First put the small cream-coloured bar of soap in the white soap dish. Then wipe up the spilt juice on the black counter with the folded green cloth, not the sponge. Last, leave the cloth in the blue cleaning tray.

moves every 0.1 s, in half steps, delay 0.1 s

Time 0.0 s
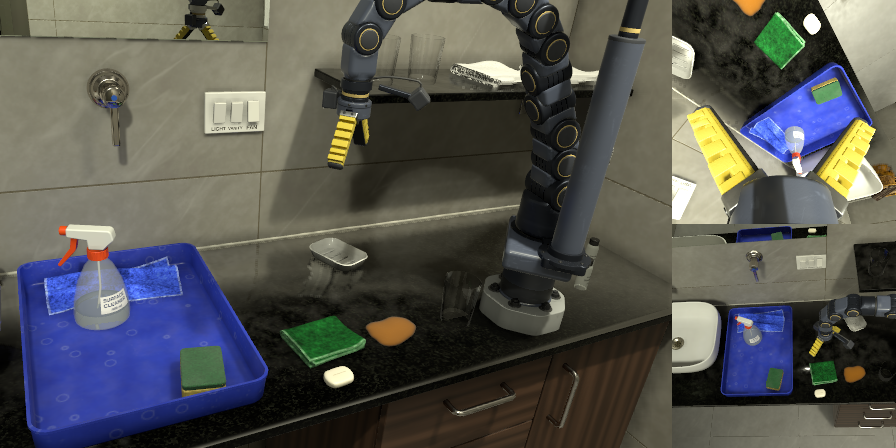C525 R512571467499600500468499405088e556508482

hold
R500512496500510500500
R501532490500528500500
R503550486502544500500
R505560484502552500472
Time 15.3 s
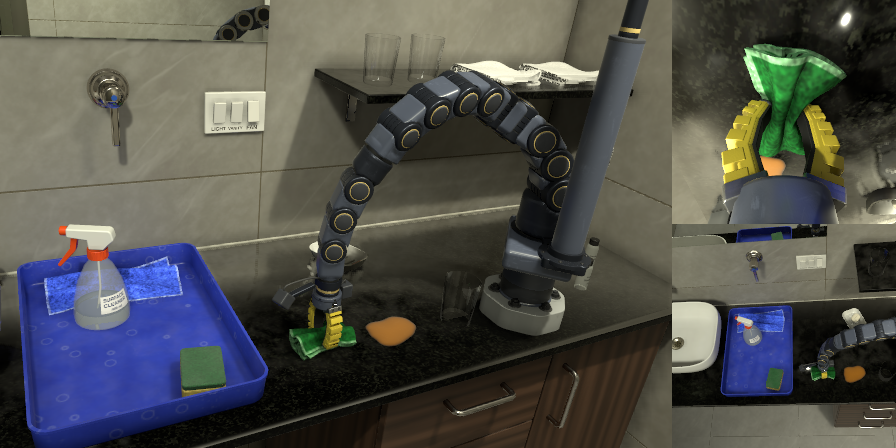C525 R510655470500600499446501584026e531562474

hold
R502508504502500500494
hold
R502506502500500498490
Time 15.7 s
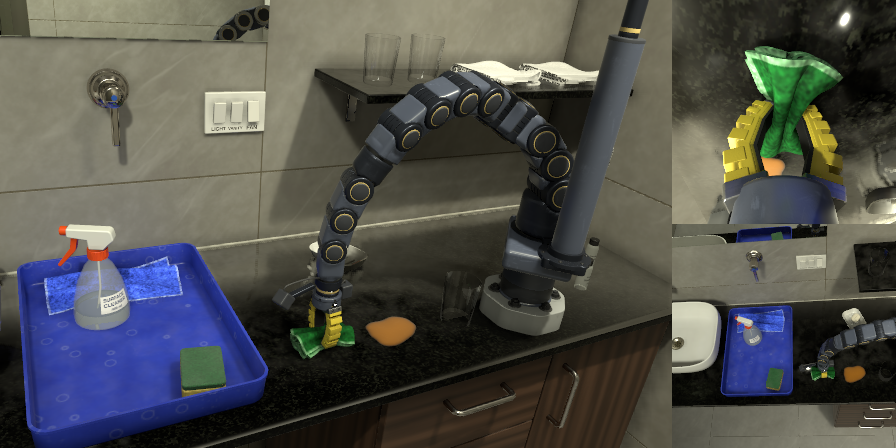C525 R510655470499600500446500584019e532562473

hold
R504506502502500500493
R504506502502500500493
R504508502500500500494
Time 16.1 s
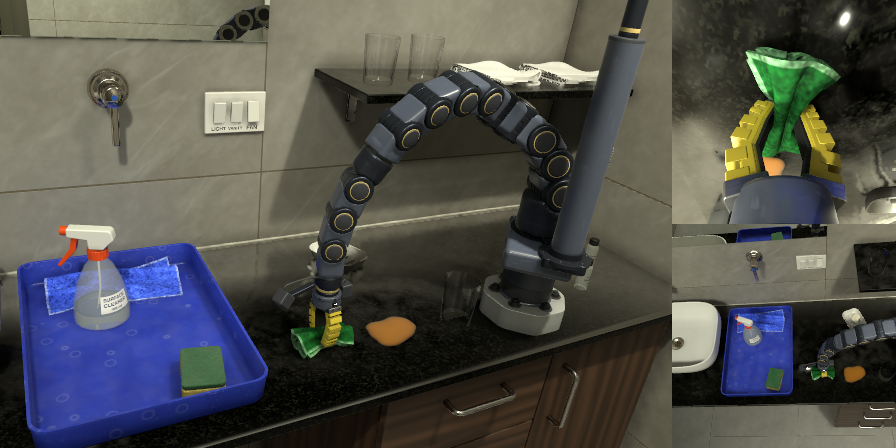C525 R510655470500600500446500584013e532561473

R502508502500500500495
hold
hold
R508508502502500498500
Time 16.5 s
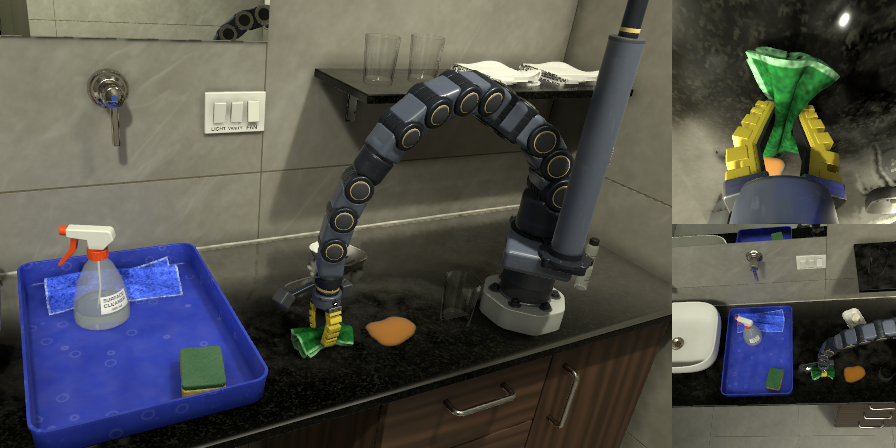C525 R510655470499600499446500584011e532561474

R535508508504500494500
R565506512503500490500
R579504515505500488500
R581504515505500490500
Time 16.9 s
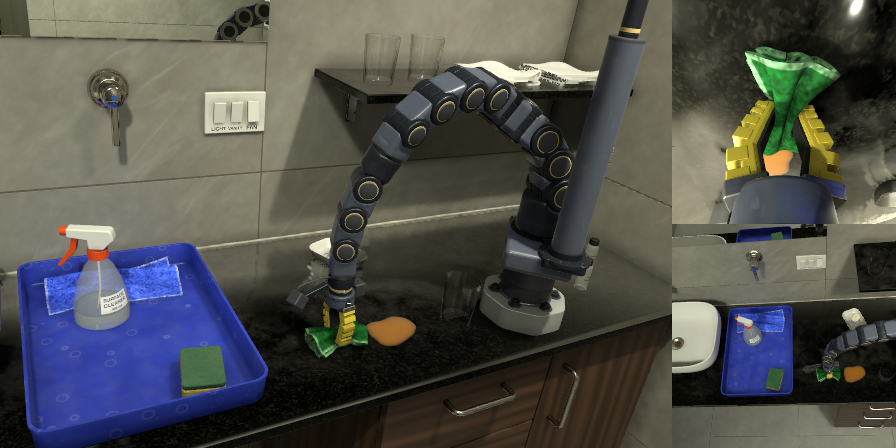C525 R520655472505600501446501584011e535559472

R583502513505500490500
R583500513505500488500
R579498515505500488500
R577498513505500488500
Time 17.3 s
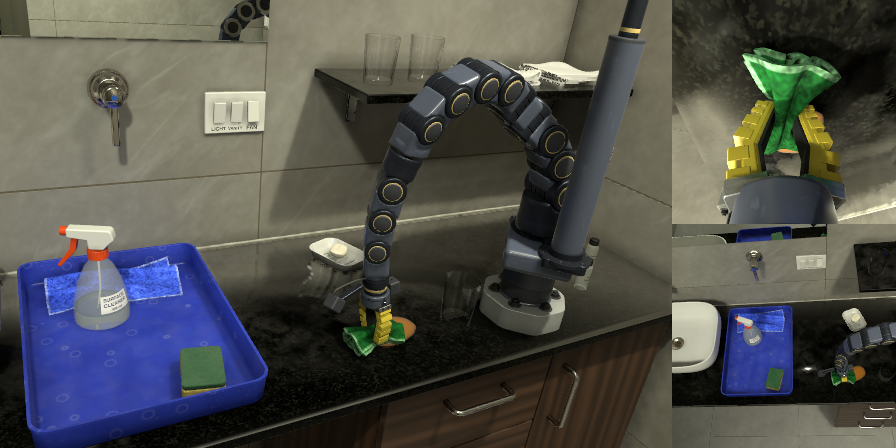C525 R537654475512599504446503584011e540557470

R569496516
R551496519502500498490
R528500536
R503500554
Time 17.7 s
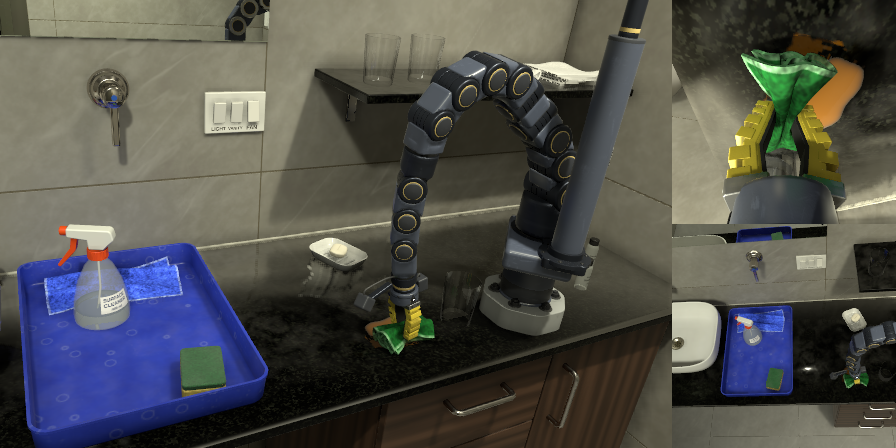C525 R548654480515599506446503584008e542556473

R478500561
R461504556
R454506535500500500500
R452506507
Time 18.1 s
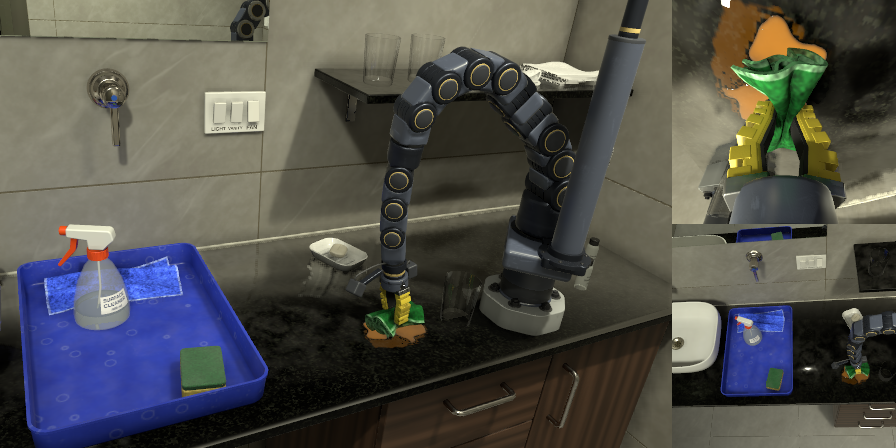C525 R541654491515599506446504584008e537557483

R467508478
R487510455
R510508439
R532506436
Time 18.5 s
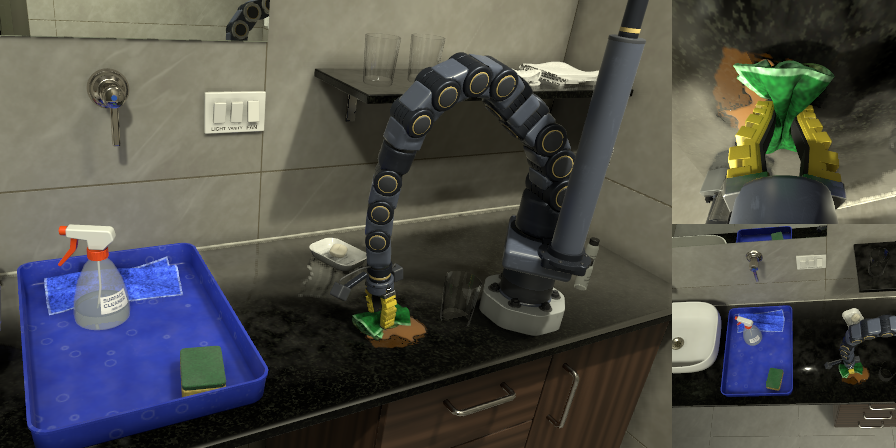C525 R538655484515599506446503584008e538558476

R549504453
R557502475
R548502505
R534502534
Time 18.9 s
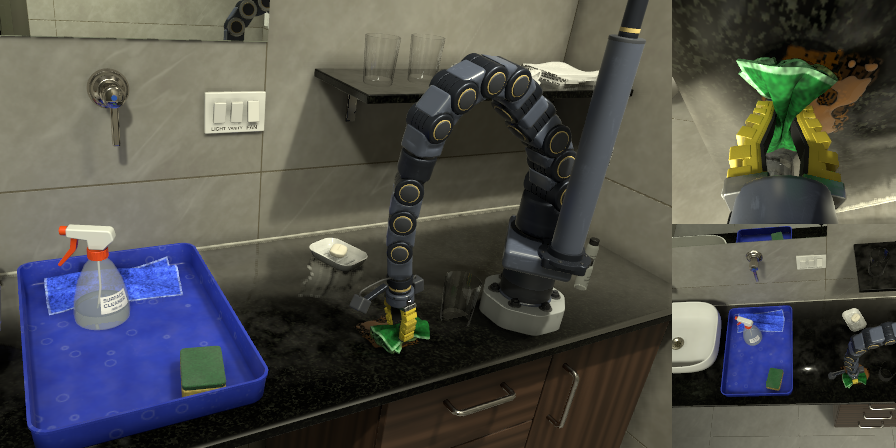C525 R547655478515599506446503584008e542557471

R505500554
R482502563
R463504558
R452506541
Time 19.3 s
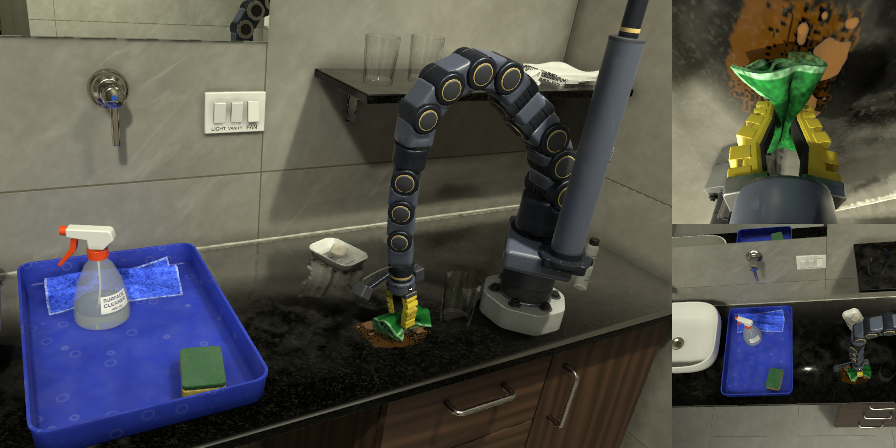C525 R544654490515599505446504584008e538557483

R451508511
R459510482
R481510457
R502508440
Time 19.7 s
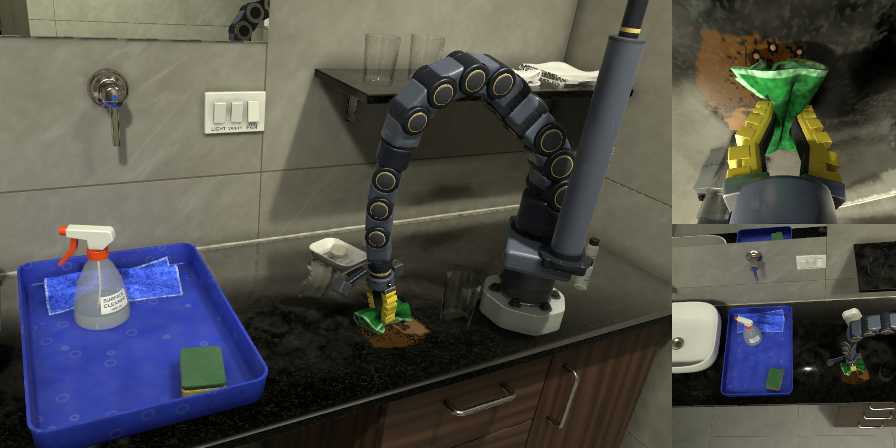C525 R537655489516599506446503584008e536558480

R528508436
R547506445
R552504471
R548502499
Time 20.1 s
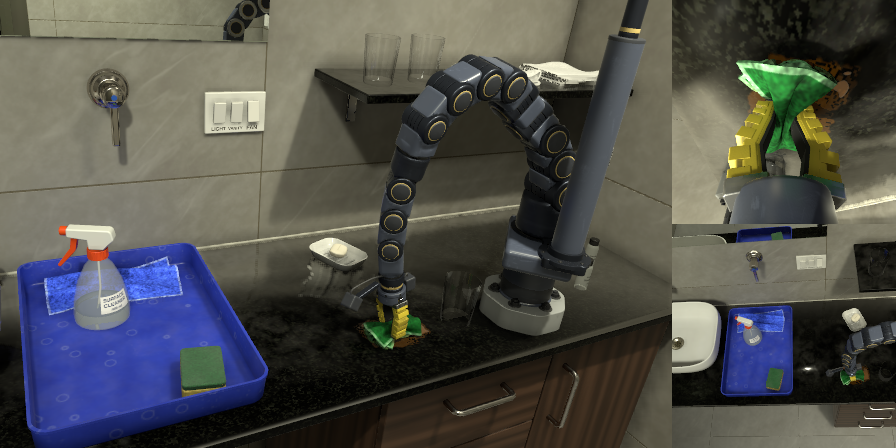C525 R544655478515599506446503584008e541557471

R532502530
R509502550
R481502559
R463504556
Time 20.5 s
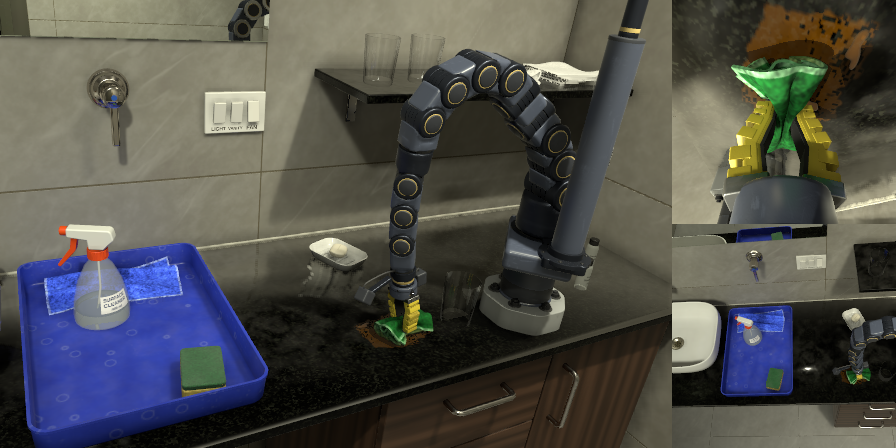C525 R546655487515599506446504584008e539557480

R452506537
R449508513
R461510480
R477510455
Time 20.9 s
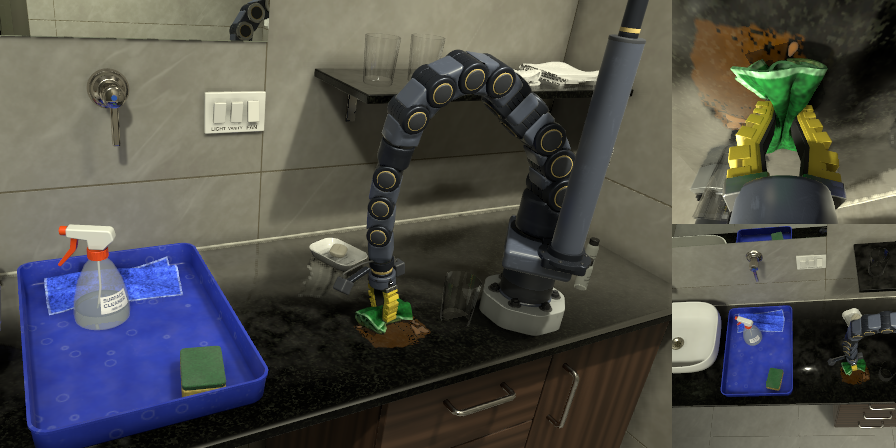C525 R537655491516599506446504584008e535558482

R502510436
R528508432
R547506445
R556504467
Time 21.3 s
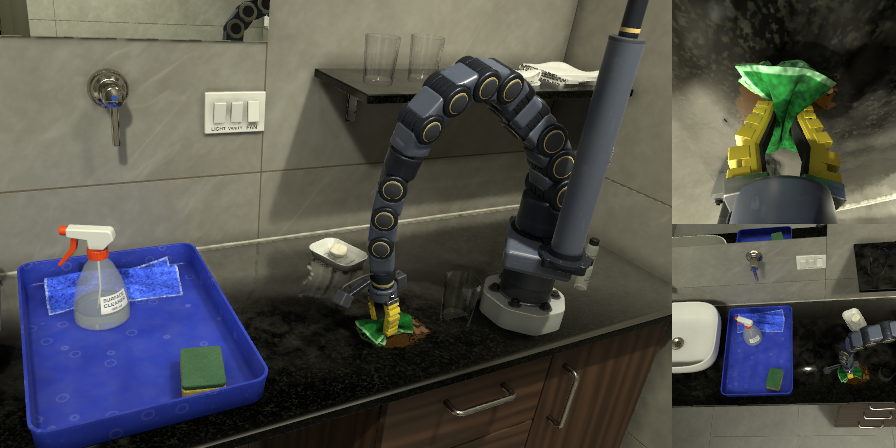C525 R540655479515599506446503584008e541558471

R552502497
R538502526
R513502547
R487502559
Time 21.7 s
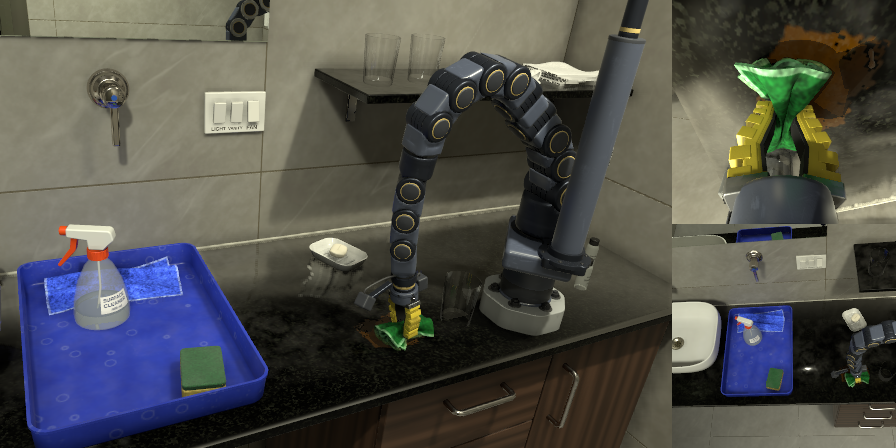C525 R547655483515599506446504584008e541557475

R467504556
R454506541
R453508513
R461510486
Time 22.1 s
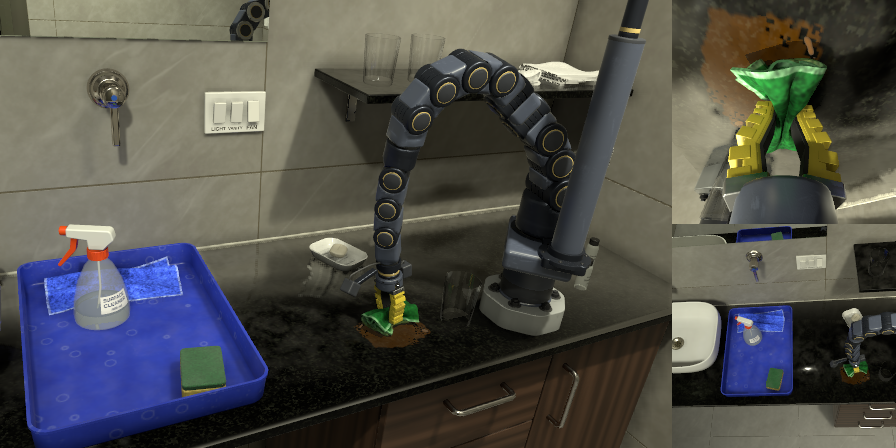C525 R539655491516599506446504584008e536558482

R482510459
R502510440
R528508436
R547506445
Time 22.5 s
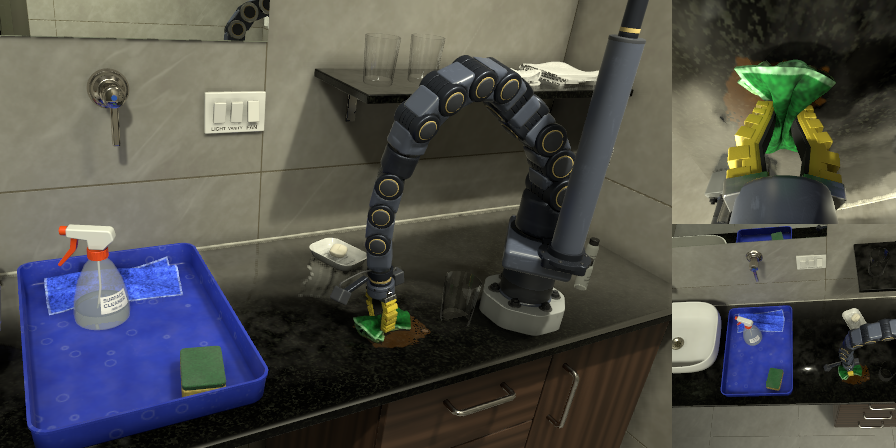C525 R539655481515599506446503584009e540558472

R556504469
R554502495
R538502528
R517502549
